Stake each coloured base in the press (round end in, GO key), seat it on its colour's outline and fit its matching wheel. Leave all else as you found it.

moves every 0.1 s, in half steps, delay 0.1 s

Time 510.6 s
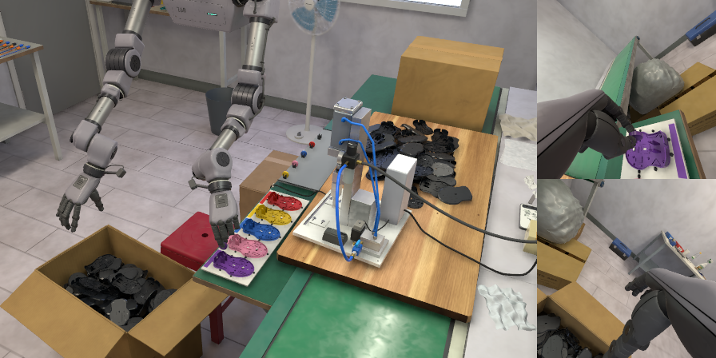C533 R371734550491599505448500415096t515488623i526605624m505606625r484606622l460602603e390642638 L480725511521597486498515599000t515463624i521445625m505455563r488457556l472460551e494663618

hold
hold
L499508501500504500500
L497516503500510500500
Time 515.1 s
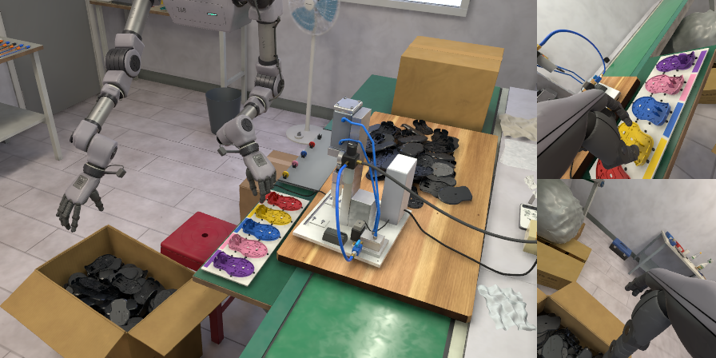C533 R371734550491599505448500415096t515488623i526605624m505606625r484606622l460602603e390642638 L506725575506600502436502577018t515477624i523430625m505457574r489460566l473462559e513667673

L544504601505464510500
L543504598503466508500
L544504601505466507500
L542504600506466508500
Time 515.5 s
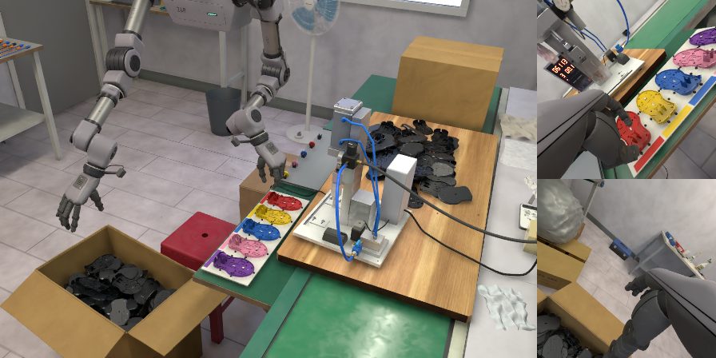C533 R371734550491599505448500415096t515488623i526605624m505606625r484606622l460602603e390642638 L515726597498600505419496559018t515477624i523430625m505457574r489460566l473462559e519660689

L542504600505466510500
L542504597503466508500
L540504593505468507500
L534502582505472507500
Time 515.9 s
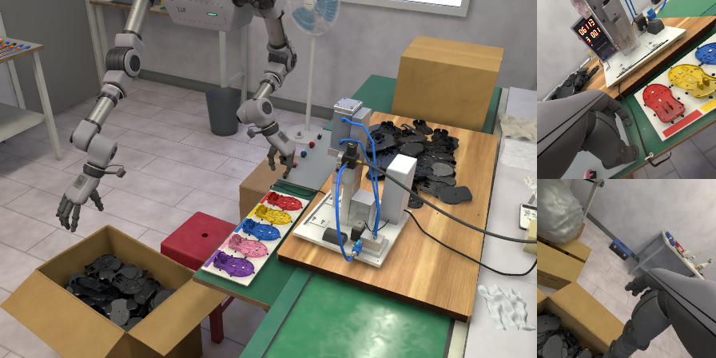C533 R371734550491599505448500415096t515488623i526605624m505606625r484606622l460602603e390642638 L523727619490599506407489536018t515477624i523430625m505457574r489460566l473462559e526650702

L523502553502482504500
L511500526501490501500
L503500508
hold
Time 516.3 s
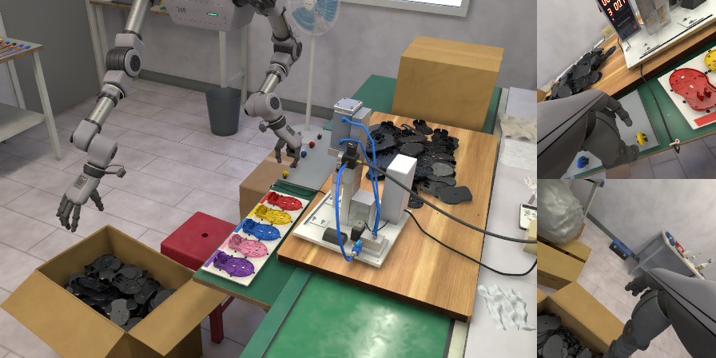C533 R371734550491599505448500415096t515488623i526605624m505606625r484606622l460602603e390642638 L527727629487599506404486524018t515477624i523430625m505457574r489460566l473462559e528646706

L500502500
hold
hold
B497500500
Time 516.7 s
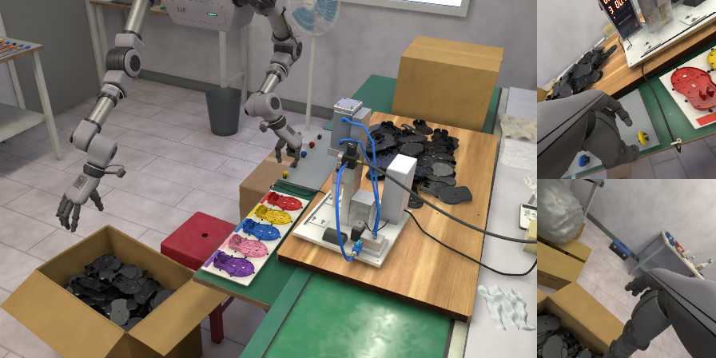C533 R371734550491599505448500415096t515488623i526605624m505606625r484606622l460602603e390642638 L527727629487599507404486524018t515477624i523430625m505457574r489460566l473462559e528646706

B489500500
B476500500
B463500500
B452500500
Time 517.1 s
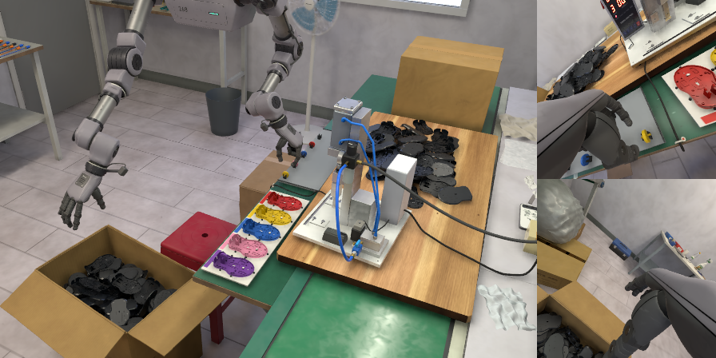C533 R373734555491599505448500415096t515488623i526605624m505606625r484606622l460602603e394642647 L530727634487599507404486524018t515477624i523430625m505457574r489460566l473462559e532646714

B444500500
B438500500
B435500500
B436500500
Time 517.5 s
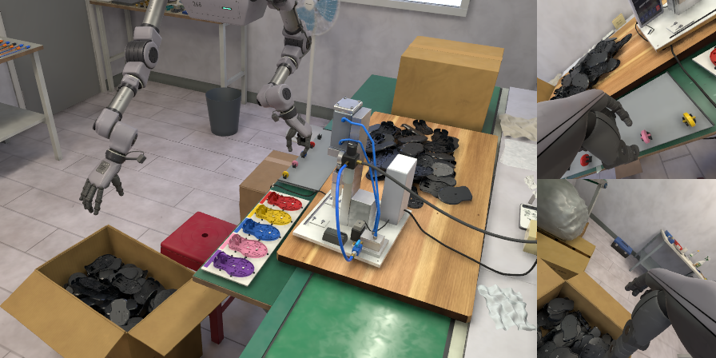C533 R384734578491599505448500415096t515488623i526605624m505606625r484606622l460602603e405642670 L541727657487599507404486524018t515477624i523430625m505457574r489460566l473462559e544646737

B439501500
B445501500
B454500500
B464500500
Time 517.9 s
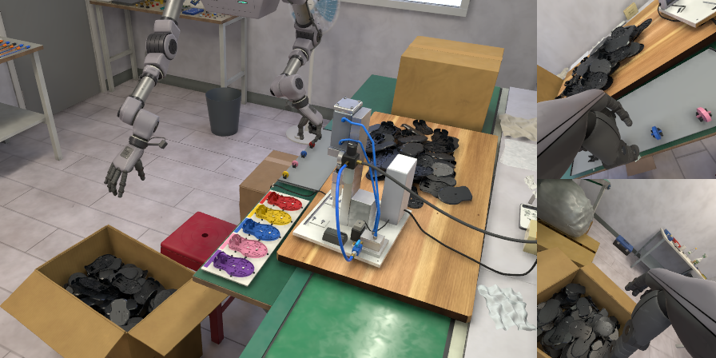C533 R396734601491599505448500415096t515488623i526605624m505606625r484606622l460602603e416642691 L553727680487599507404486524018t515477624i523430625m505457574r489460566l473462559e555646759

B477500500
B489500500
hold
hold
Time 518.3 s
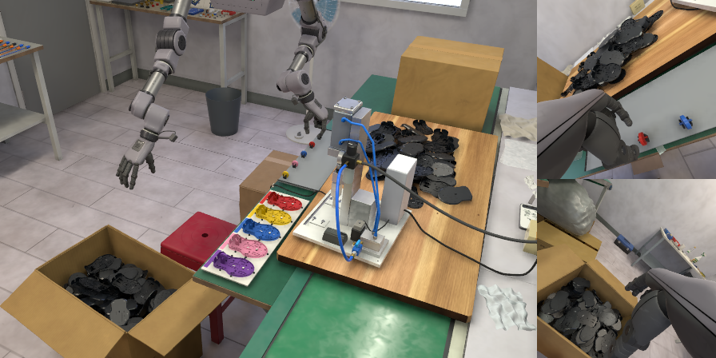C533 R400734609491599505448500415096t515488623i526605624m505606625r484606622l460602603e419642697 L557727688487599507404486524018t515477624i523430625m505457574r489460566l473462559e558646765

hold
hold
hold
hold
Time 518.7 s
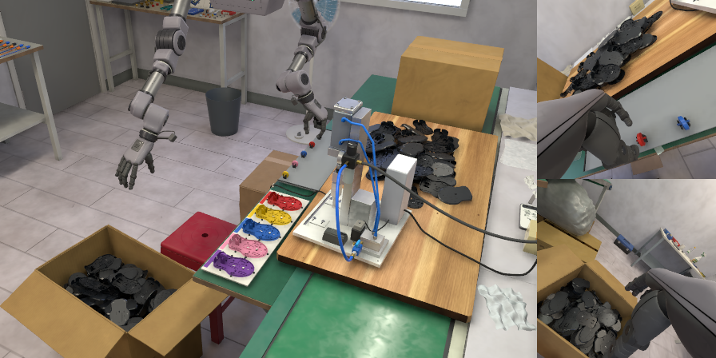C533 R400734608491599505448500415096t515488623i526605624m505606625r484606622l460602603e419642697 L557727687487599507404486524018t515477624i523430625m505457574r489460566l473462559e557646764

L500526500500502500500
L500550503
L500552503
L501542501
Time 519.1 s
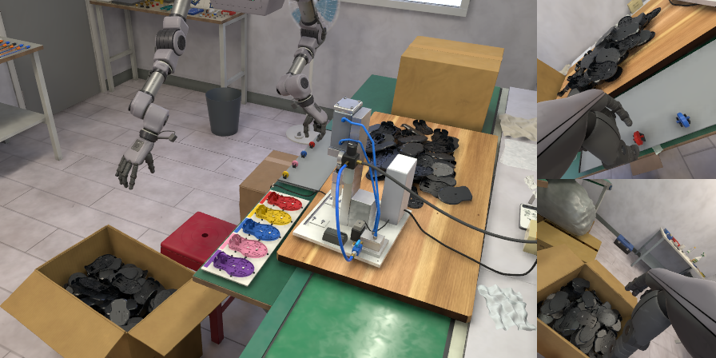C533 R400734608491599505448500415096t515488623i526605624m505606625r484606622l460602603e419642697 L557734688487599507404486525018t515477624i523430625m505457574r489460566l473462559e557648762

L500526500
L500508500
hold
hold
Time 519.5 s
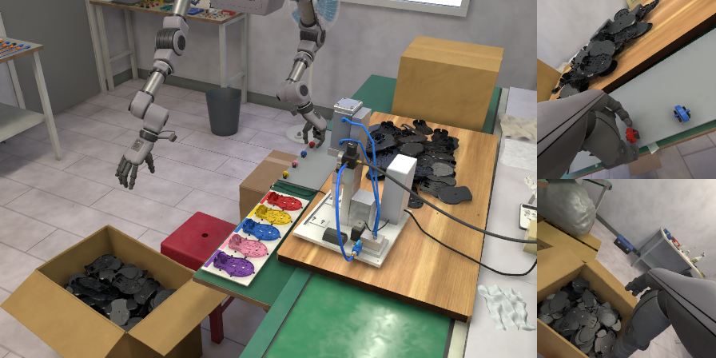C533 R400734608491599505448500415096t515488623i526605624m505606625r484606622l460602603e419642697 L557738688487599507404486525018t515477624i523430625m505457574r489460566l473462559e556649761

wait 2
L500498500499502501500t500497500i500502500
L501496501t500496500i500503500
hold
L500500500t500496500i500503500
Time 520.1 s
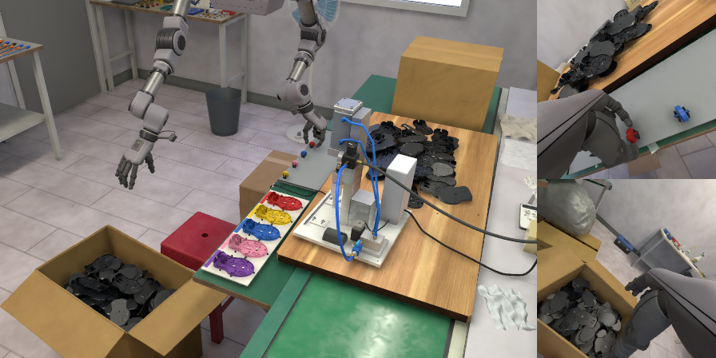C533 R400734608491599505448500415096t515488623i526605624m505606625r484606622l460602603e419642697 L557738688486599506405485526014t515474624i522432625m505457574r489460566l473462559e557649762

Li500503500
L500502500t500497500
Lt500497500i500503500
Li500502500
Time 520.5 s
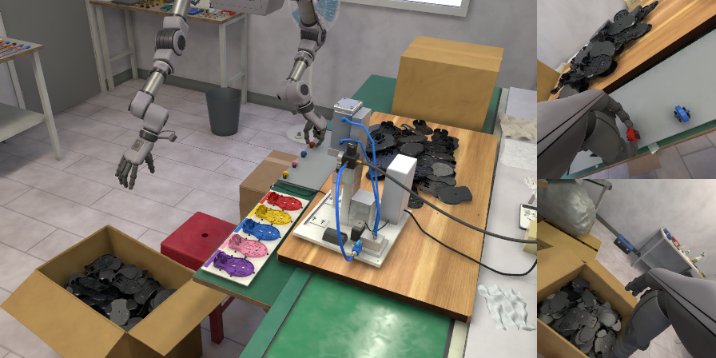C533 R400734608491599505448500415096t515488623i526605624m505606625r484606622l460602603e419642697 L557738688486599506405485526011t515471624i522435625m505457574r489460566l473462559e557649762

Lt501493498i500506498m500500498r500500498l500500498
L500500500t501490497i499509497m500500497r500500497
L500496500m500500497l500500497
L501488499t501489497i499510497m500500497r500500497
L500470497m500500497r500500497l500500498
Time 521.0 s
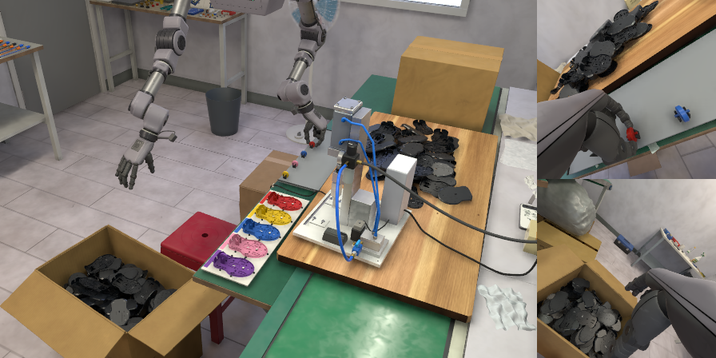C533 R400734608491599505448500415096t515488623i526605624m505606625r484606622l460602603e419642697 L557738688486599506405485526009t514470624i522436625m505457571r489460563l473462557e557648762

L498454493t502490498m500500497l500500498
L487452472t503490498m500500497r500500497l500500498
L477460447
L467474420500498500500m500500497r500499497l500499498
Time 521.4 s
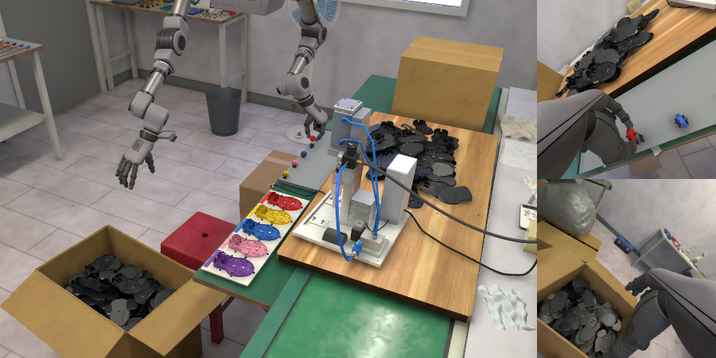C533 R400734609491599505448500415096t515488623i526605624m505606625r484606622l460602603e419642697 L555729684486599506405485526008t514470624i522436625m505457567r489460560l473462554e557650761

L464488406501498499500
L461496400m500500497r500499498l500499498
L459496399500498500500
L459496399500498500500
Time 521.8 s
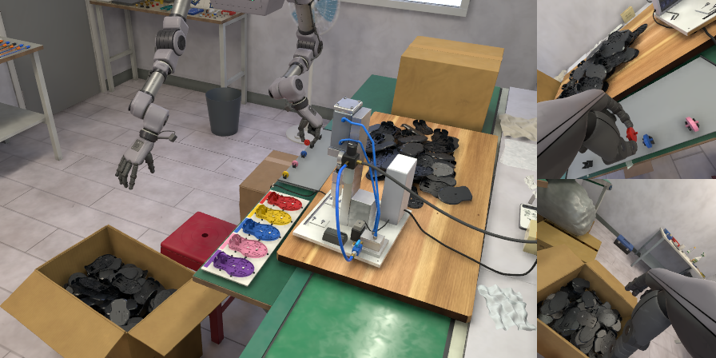C533 R400734608491599505448500415096t515488623i526605624m505606625r484606622l460602603e419642697 L547726664487599507404485525009t514470624i522436625m505457564r488459557l473461552e550662742

L459496399m500499499r500499499l500499499
L459496399500498500500
L459496399
L459496396500498500500
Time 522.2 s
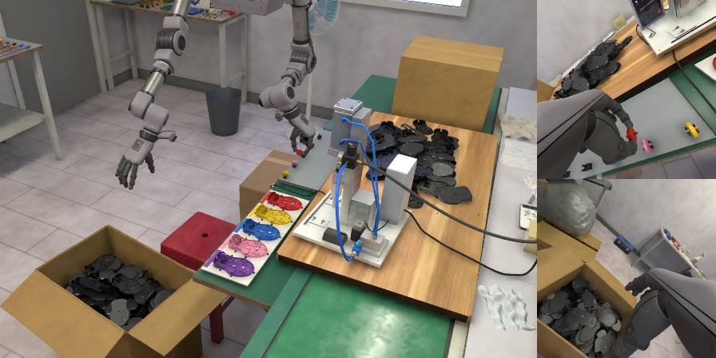C533 R400734608491599505448500415096t515488623i526605624m505606625r484606622l460602603e419642697 L539725642486599507404485523009t514470624i522436625m505456563r488458556l472460551e542669721

L459496399
L459496402501498499500
L459496399
L459494399500498500500
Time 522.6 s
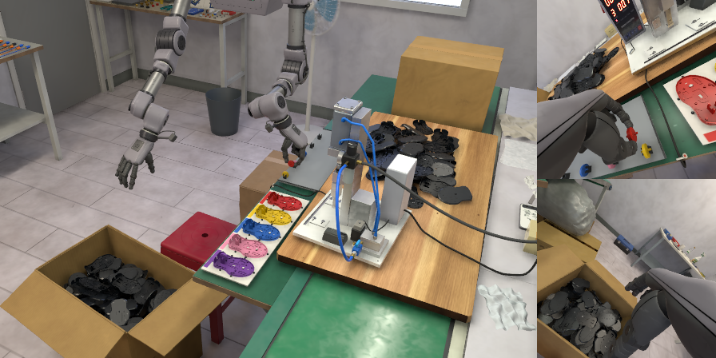C533 R400734608491599505448500415096t515488623i526605624m505606625r484606622l460602603e419642697 L530725620487599508403486522009t514470624i522436625m505456563r488458556l472460551e532669699

L459496399
L461496403
L464498411500498500500
L474502436
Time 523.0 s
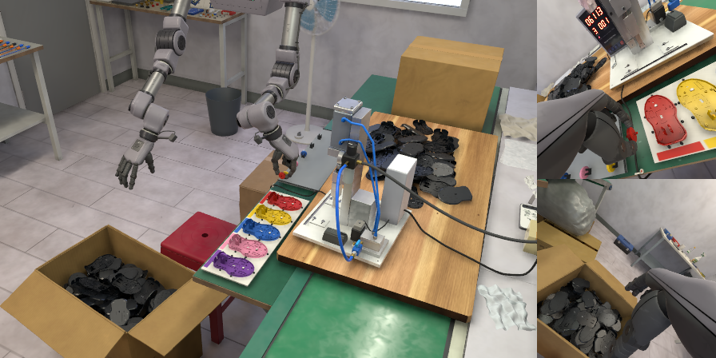C533 R400734608491599505448500415096t515488623i526605624m505606625r484606622l460602603e419642697 L521724599487599508403485521009t514470624i522436625m505456563r488458556l472460551e522663678

L485506460
L495512485
L498514496
L500508500
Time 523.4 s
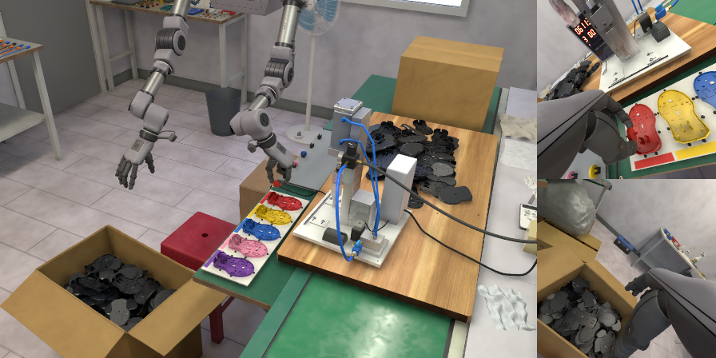C533 R400734608491599505448500415096t515488623i526605624m505606625r484606622l460602603e419642697 L518725591487599508403485520009t514470624i522436625m505456563r488458556l472460551e519660671

L500504500
hold
hold
hold
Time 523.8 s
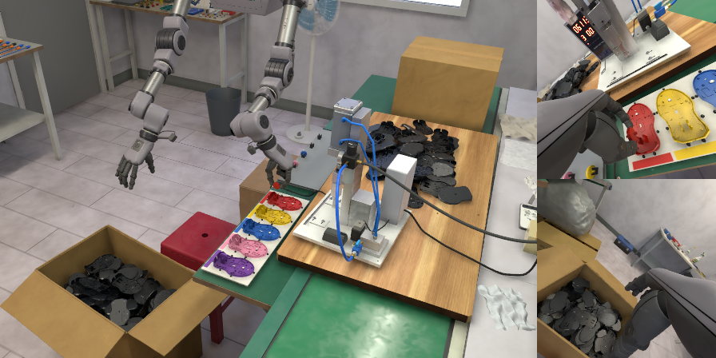C533 R400734608491599505448500415096t515488623i526605624m505606625r484606622l460602603e419642697 L518726591487599508403485520009t514470624i522436625m505456563r488458556l472460551e519660671

L500510503
L499520504497500500500
L499532504
L499538504
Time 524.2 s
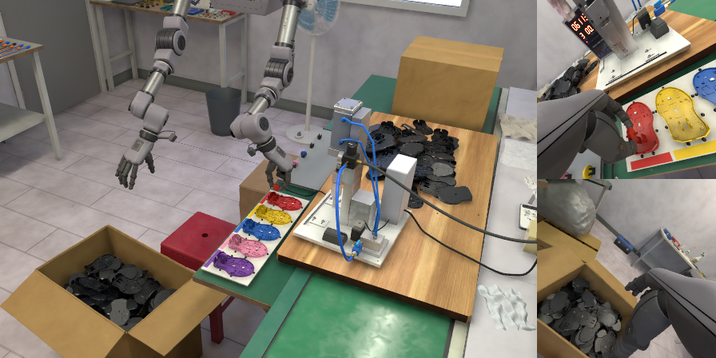C533 R400734608491599505448500415096t515488623i526605624m505606625r484606622l460602603e419642697 L518730592487599507403486520009t514470624i522436625m505456563r488458556l472460551e519660672

L500534500
L500528500
L500518500
L500510500
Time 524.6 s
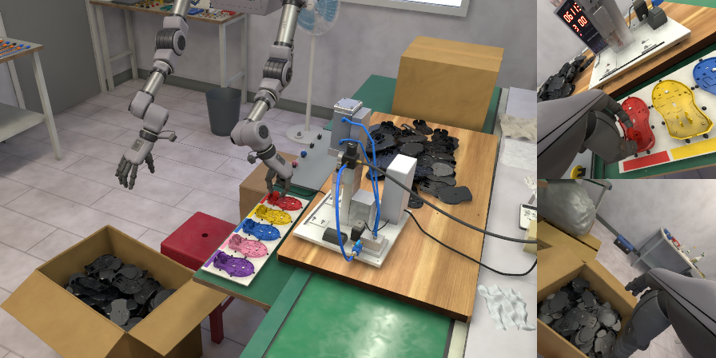C533 R400734608491599505448500415096t515488623i526605624m505606625r484606622l460602603e419642697 L518736592487599507403486520009t514470624i522436625m505456563r488458556l472460551e518659670

L500504500
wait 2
Lt502492498i499507498
Lt501497499i500502499
Lt500501500i500499500
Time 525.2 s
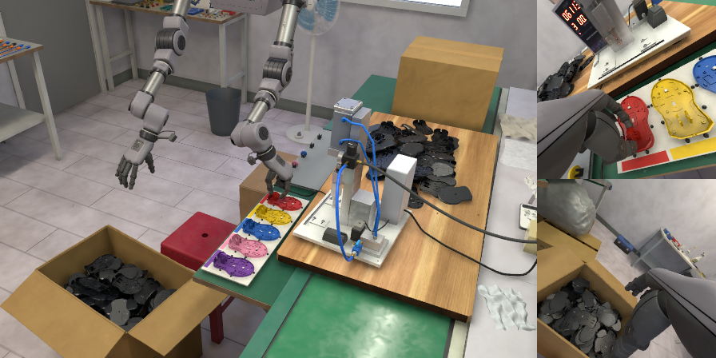C533 R400734608491599505448500415096t515488623i526605624m505606625r484606622l460602603e419642697 L518737592487599506403486520009t514470624i522436625m505456563r488458556l472460551e518659670

hold
Lt500501500i500499500
Lt500501500i500499500
Lt500503500i500497500
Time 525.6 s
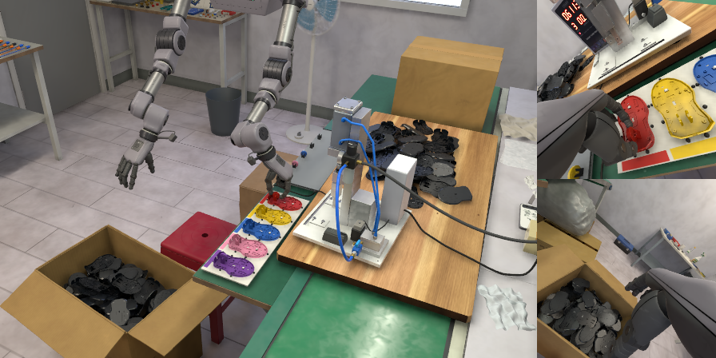C533 R400734608491599505448500415096t515488623i526605624m505606625r484606622l460602603e419642697 L518737592487599506403486520012t514472624i522434625m505456563r488458556l472460551e518659670

Lt500504500
Lt500504500
Li500501500
Lt500503500
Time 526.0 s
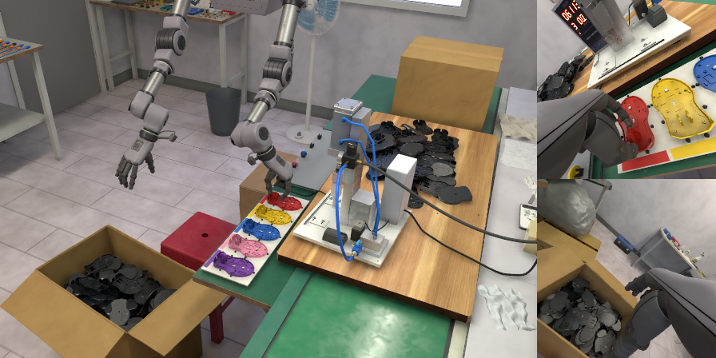C533 R400734608491599505448500415096t515488623i526605624m505606625r484606622l460602603e419642697 L518737592487599506403486520015t514474624i522432625m505456563r488458556l472460551e518659670

L500494500
L500484500t500502500
L502464504i500499500m500501503r500501503l500501502
L505450512m500500506r500501505l500501504
